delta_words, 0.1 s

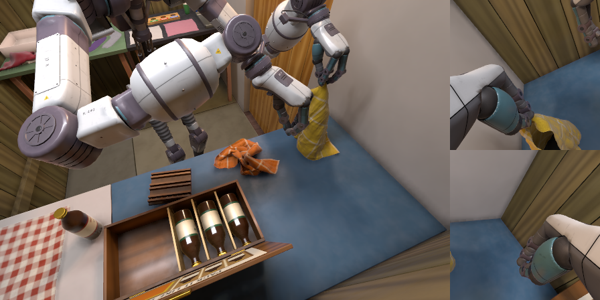R 154 413 399, 14 99 -9, 79 -17 -60, 0, tips 19 53 152, 31 65 155, 5 65 154. L 303 412 598, 10 99 -14, -54 17 82, 0, tips 20 -49 153, 31 -58 153, 6 -63 154. Base. Camera 717, -5 79 61, 100 6 0

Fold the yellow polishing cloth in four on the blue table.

R left 9 up 6 away 5 cw 4t501500500i500499499m500500500 L right 7 up 10 near 7 tipnear 1 cw 2 open 1t505470487i498517492m501510495 B500500500
